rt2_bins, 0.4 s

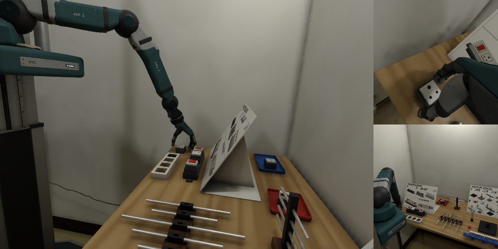R 471 453 795, -26 6 -96, 87 44 -21, 70, tips 15 4 125, 21 89 125, 4 89 125. Base. Camera 800 -482 1115, -31 93 -21, 95 32 5

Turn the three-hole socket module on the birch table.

0 127 129 127 102 101 207 68 128 128 128 128 128 128 128 128 128 128 128 128
